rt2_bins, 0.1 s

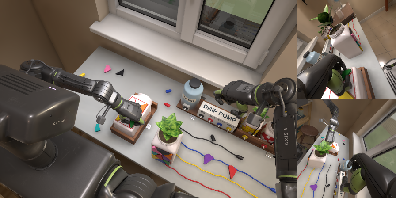R 423 -338 365, 0 1 -100, 33 94 1, 17, tips 17 24 107, 17 70 108, 6 44 74, -10 40 66, -21 39 59. L 336 -23 104, -1 0 -100, -27 96 1, 7, tips 18 -30 106, 18 -62 108, 6 -43 69, -10 -41 61, -21 -40 55. Base. Camera -13 -288 1032, 45 24 -86, 46 -89 0

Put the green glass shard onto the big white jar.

0 128 128 128 128 128 128 208 128 128 128 128 128 128 128 128 128 128 128 128 128 128 128 128 128 128 128 128 128 233 129 129 128 128 126 128 128 128 128 128 128 128 128 128 128 128 128 128
